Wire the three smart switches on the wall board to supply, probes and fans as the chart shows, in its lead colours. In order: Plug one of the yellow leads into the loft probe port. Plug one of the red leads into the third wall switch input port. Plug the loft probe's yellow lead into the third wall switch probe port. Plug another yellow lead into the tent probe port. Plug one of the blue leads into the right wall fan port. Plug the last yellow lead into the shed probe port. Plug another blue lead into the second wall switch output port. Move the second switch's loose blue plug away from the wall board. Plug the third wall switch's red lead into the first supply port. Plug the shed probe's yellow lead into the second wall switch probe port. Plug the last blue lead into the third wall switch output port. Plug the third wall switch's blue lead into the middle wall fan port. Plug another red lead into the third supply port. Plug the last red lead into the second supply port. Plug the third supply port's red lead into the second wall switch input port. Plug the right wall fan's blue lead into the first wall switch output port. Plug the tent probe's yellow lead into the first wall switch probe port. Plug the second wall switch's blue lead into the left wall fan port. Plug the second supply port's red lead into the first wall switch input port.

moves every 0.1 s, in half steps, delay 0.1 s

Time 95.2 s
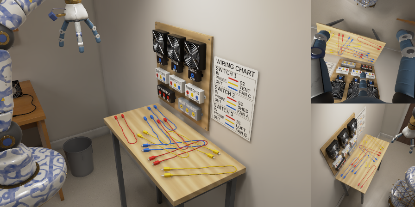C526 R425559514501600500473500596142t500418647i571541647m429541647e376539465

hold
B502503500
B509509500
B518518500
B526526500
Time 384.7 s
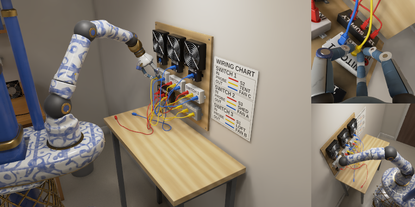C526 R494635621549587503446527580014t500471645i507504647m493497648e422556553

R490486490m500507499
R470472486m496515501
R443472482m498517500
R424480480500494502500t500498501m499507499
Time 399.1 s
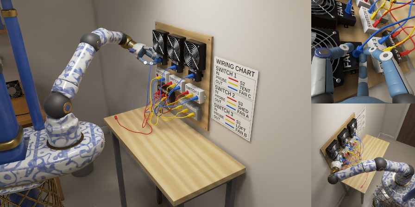C526 R495613620578543455476587543015t500469645i508504647m494503647e421573572

R502500500m499498500
R500500498502494500500
R497502495504488499500m499497500
R496502493504486499500m500498501
R496502493504488499500
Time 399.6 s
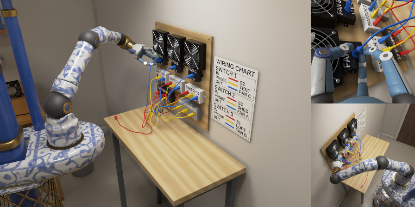C526 R495613619581543461474587543015t500469645i508504647m493502647e420568568

R497502497502492500500m503500500
R500500498m504501498
Rt500499501m504502498
Rt500498501m501502499
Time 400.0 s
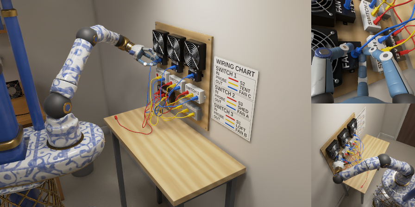C526 R495613619583544465473586542015t500469646i508504647m494502647e419565566

Rm499501499
hold
Rt500504500i496498499m503499499
Ri496498500m503499500
Rt500505500i496498500
Rt500504500
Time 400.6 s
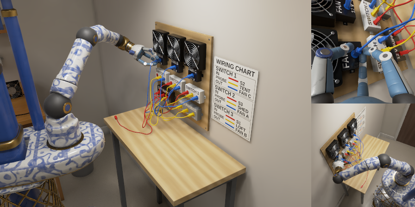C526 R495613619583544465473586542013t500471646i507504647m494503648e420565566

Rt500504500
Rt500504501
Rt500504501
Rt500505500
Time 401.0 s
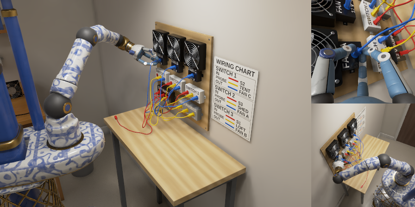C526 R495613619583544465473586542010t500475647i506503648m493503648e420565566

R500500500t500512495i482490488m518491488
Rt500525486i467481470m534482470
R498500498500502502500t500537474i457476447m543476447
R495500497500504502500t500537473i457476444m544477444
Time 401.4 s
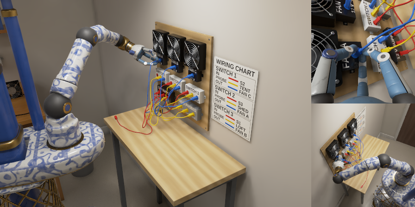C526 R495613619583544464473586543005t500478646i504502647m495501647e420565566

R496500499500506502500t500537473i457476445m544476444
hold
R500500500t500536474
R504502501
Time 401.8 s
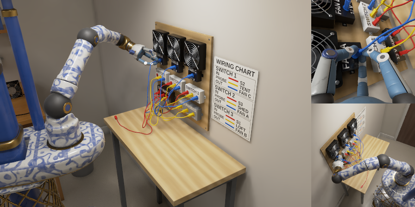C526 R495613619581545462473586543004t500480645i503502646m494501647e420567567

R507502505
R511502506
R514502507
R516504507
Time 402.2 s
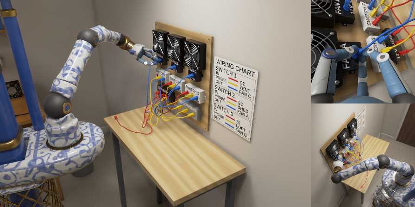C526 R495613619581545462473586544004t500480645i504502647m495501647e421568568

hold
R509504504
R504502501
R500502500
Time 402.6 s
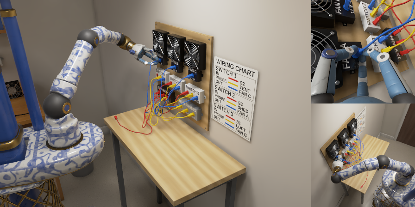C526 R495613619581545462474586544004t500479645i504502646m495501647e420568568

R498500500
hold
R500498500
hold
hold
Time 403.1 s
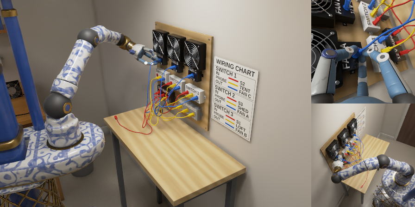C526 R495613619581545462473586544004t500480645i504502646m495501647e420567568

hold
hold
R498498500
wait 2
Rt500503496i481490485m520490485
Rt500478499i503502500m498503500
Rt500480497
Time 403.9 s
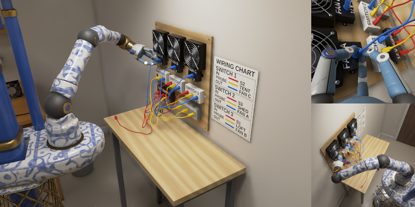C526 R495613619581545462473586544006t500477645i504501647m495500647e420567568

Rt500479497
Rt500495501
Rt500505504
Rt500509504
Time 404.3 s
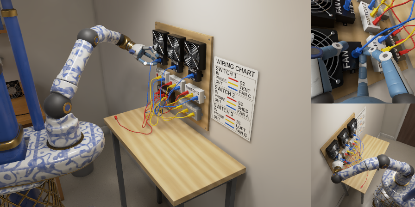C526 R495613619581545462473586544024t500457643i507504647m492504647e420567568

Rt500507502
hold
hold
hold
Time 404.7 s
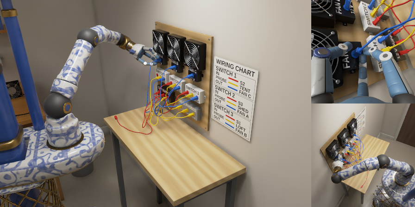C526 R495613619581545462473586544018t500465646i507504647m492504647e420567568

R480490504t500501500
R459484509
R436486506502500502500
R422494499507500505500
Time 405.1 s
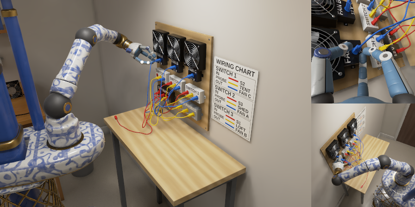C526 R487611621581545463473585544018t500466646i507504647m492504647e416565567

R426504491517496511500
R440514488524490515500
R454520485527488519500
R460520484529488522500
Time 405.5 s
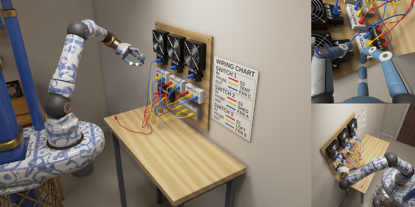C526 R473614619578558476461574555018t500466646i507504647m492504647e412555557

R464522483527488523500
R465524481525486523500
R465526481525482523500
R464530477523480522500
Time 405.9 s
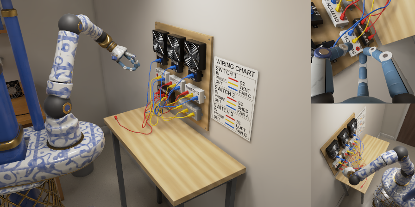C526 R465620615569573498444555562018t500466646i507504647m492504647e408546542

R464534475521480522500
R466536477519478522500
R471538478517476523500
R471540480515474523500
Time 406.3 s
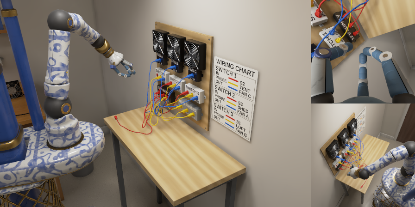C526 R457628611555581520426536558018t500466646i507504647m492504647e403541529

R471542482513472524500
R473544481511472522500
R474548483508470519500
R474548483506468517500
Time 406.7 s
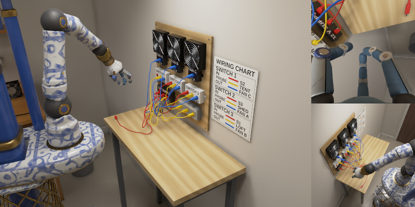C526 R450639607536586537411519542018t500466646i507504647m492504647e401539523

R471552482505466515500
R471556482503466514500
R473558481500464510500
R473558481500464508500
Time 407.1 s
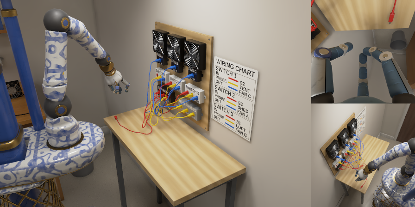C526 R444651603517588545402509518018t500466646i507504647m492504647e407540522

R475556481500464508500
R477556480499462506500
R480556482499462504500
R480558482499462504500
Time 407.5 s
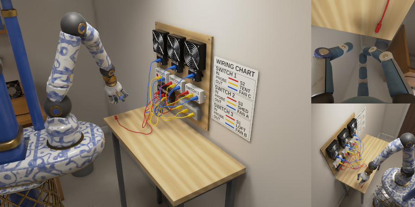C526 R438664599500589546401505491018t500466646i507504647m492504647e425545521

R480558482499464504500
R482554481498466502500
R486544485500472500500e559536499
R491534488500478500500e545530500
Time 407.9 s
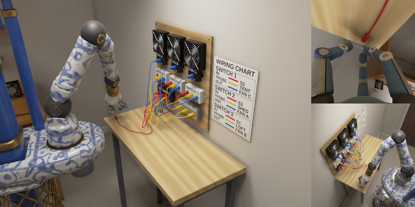C526 R434675595487589544406503466018t500466646i507504647m492504647e441554520

R494520493498488500500e523518501
hold
hold
hold
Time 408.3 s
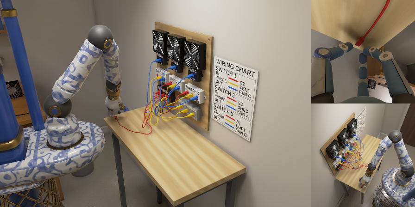C526 R433678594485589543408503461018t500466646i507504647m492504647e444556520

hold
hold
R500514502502502500500
R499528504502504500500
R497530503502504500500
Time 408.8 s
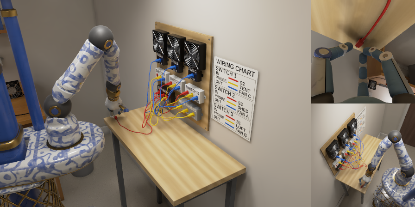C526 R433681595485589544408503462018t500466646i507504647m492504647e446558523

R498528500
R500520498
R500512500
Ri501501501
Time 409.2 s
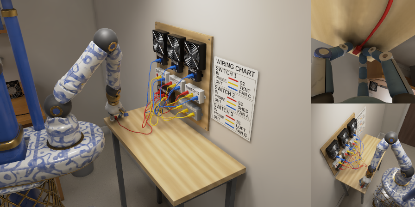C526 R433685595486588545407504463016t500466646i505503645m492504647e448560526

R500504502i503502502
Ri506503503
Ri508504505
Ri511505506
Ri513506507
R500504500t500502500i500500501m504498499
R500506500t500504500i499499501m505498499
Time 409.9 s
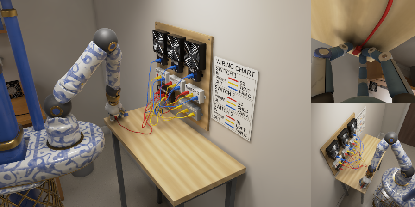C526 R433685595486588545407504463016t500467646i505503646m491504648e448560526

R500508500t500504500i499499501
R500506500t500504500
Rt500505500
hold
Rt500505500
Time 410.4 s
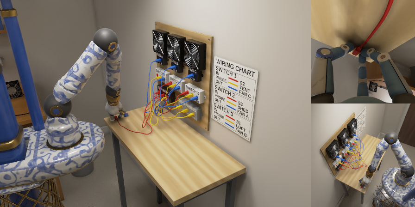C526 R434686595487588545407505463013t500470647i502502646m491503649e448560526

R498504500t500506500
R498500500498502500500
R500488502498508500500t500506500
R503472505500516502500t500506500
R508452508500526502500t500512495i485492490m518491488
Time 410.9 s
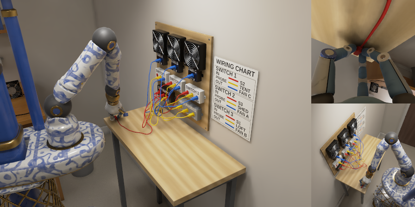C526 R434684595489588545406505467010t500475647i505502647m492504648e444557526

R513438514500532500500t500520490i474486479m528485478
R518436519500536498500t500525485i468482470m534481469
R523438522500536498500t500523487i470483472m532482471
R528440527499536496500t500523487i470483472m533482471
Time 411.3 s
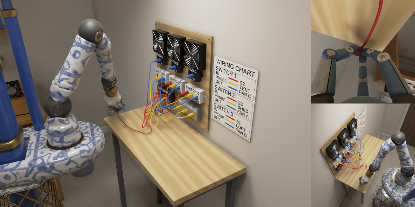C526 R437671599501588547400505492005t500479646i503502646m494502647e428547524

R531442530499538494500t500522488i471483473m532483472
R535446531498538492500t500524486i469482469m534482468
R537448531498536490500t500527483i466481464m537480463
R539452528498536490500t500530481i463479459m539479458
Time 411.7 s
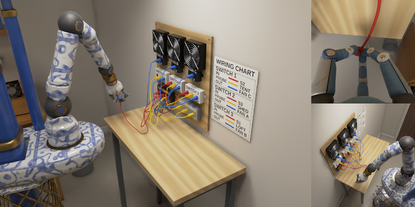C526 R445658605517588544402509520005t500479646i503502646m494502647e409542530

R540456526496536491500i464479460
R542464524494536491500
R542468522494536491500
R539472520494538491500
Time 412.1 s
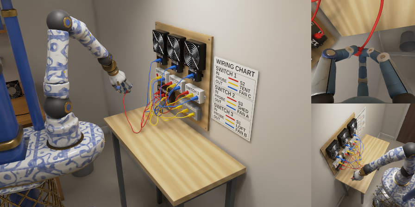C526 R453649611532588535412515545004t500479645i503502646m494502647e401542536

R539474520494538491500
R542476522494536491500
R546476525492536492500
R555480527492534493500t500527484i466480464m537480462
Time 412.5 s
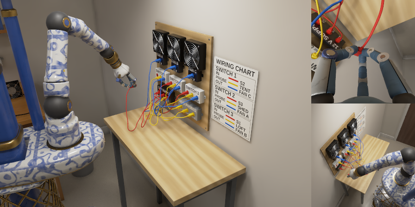C526 R463643615545587520429522567004t500479645i503502646m494502647e399546546

R564484529495532495500t500525486i468482469m535481467
R569486524495526497500t500522488i471483473m532483472
R563492517497518497500t500521489i472484475m531484473
R553494509500512498500
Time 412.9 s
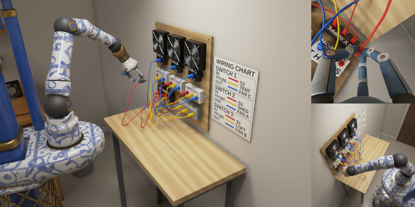C526 R477639620550586505446527580005t500479645i503502646m494502647e404553557

R540496506500506498500
R521498504500502498500
R506500501
hold
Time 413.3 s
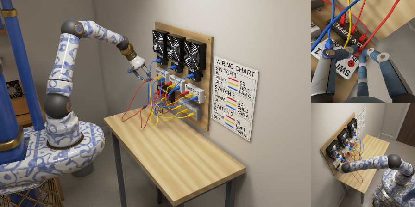C526 R484639622551586502449528582005t500479645i503502646m494502647e406555560

hold
R502492510500502500500
R506484519502506500500
R510484518502506500500
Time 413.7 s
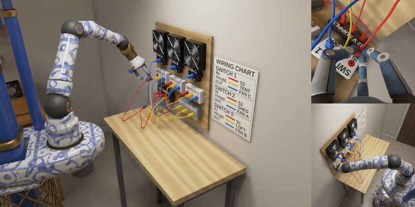C526 R484638623551586502451528582005t500479645i503502646m494502647e407556561

R512488516500506498500
R511492512
R508496508
R509498504
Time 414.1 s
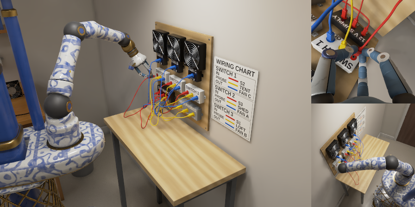C526 R486635626552585500454528584005t500479645i503502646m494502647e408559563

R509500504
R507500505
R507500505
R509500504
